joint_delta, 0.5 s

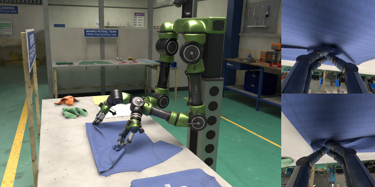R joints -20 1 106 -47 -86 -69, 575 -146 833, 57 6 -82, -11 99 0, 0, tips 0 -9 145, 12 4 146, -12 3 147. L joints -17 -14 123 -53 -102 -56, 448 250 840, 54 19 -82, -32 95 0, 0, tips 0 5 145, 12 -8 144, -12 -7 148. Torso joints 583. Base. Camera 609 1565 1441, -19 -95 -23, -98 19 1

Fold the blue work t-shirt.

R497488500495512518500t500526485i500481490m500479488 L491485494501503532500t500476485i500514493m500522488 B500500500
